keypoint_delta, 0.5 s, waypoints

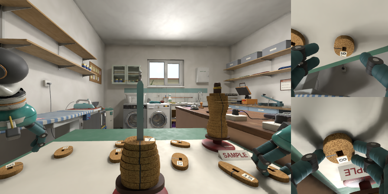R 369 205 297, -2 89 45, -99 -9 14, 39, tips 0 -30 145, 12 27 146, -12 25 146. L -359 148 283, -31 89 33, -61 8 -79, 60, tips 0 39 146, 12 -38 147, -12 -38 147. Base. Head -1 0. Camera 234, 0 0 100, 100 0 0

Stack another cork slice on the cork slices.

R500501500484500501513502497t500510498i500493498m500495499 L484516513495500472474500496t500500500i500500500m500500500 B500500500 E500500
